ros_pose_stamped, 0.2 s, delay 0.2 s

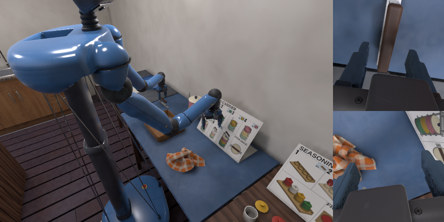R 586 -71 1032, 0 0 -100, 99 -15 0, 94. L 437 614 906, -1 0 -100, -97 -26 1, 56. Base. Camera 114 -819 1749, 20 80 -57, 96 -28 -6
right_pose: {position: {x: 0.5861, y: -0.0708, z: 1.0319}, orientation: {x: -0.760, y: -0.650, z: -0.001, w: 0.000}}
right_gripper: {position: 0.0940}
left_pose: {position: {x: 0.4371, y: 0.6139, z: 0.9063}, orientation: {x: 0.793, y: -0.610, z: -0.004, w: 0.001}}
left_gripper: {position: 0.0558}
base: {forward: 0.0000, left: 0.0000, turn_left: 0.000}

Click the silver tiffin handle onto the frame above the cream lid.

right_pose: {position: {x: 0.5856, y: -0.0703, z: 1.0321}, orientation: {x: -0.760, y: -0.650, z: -0.001, w: -0.001}}
left_pose: {position: {x: 0.4411, y: 0.6051, z: 0.8655}, orientation: {x: 0.793, y: -0.610, z: -0.002, w: 0.000}}
base: {forward: 0.0000, left: -0.0001, turn_left: 0.000}
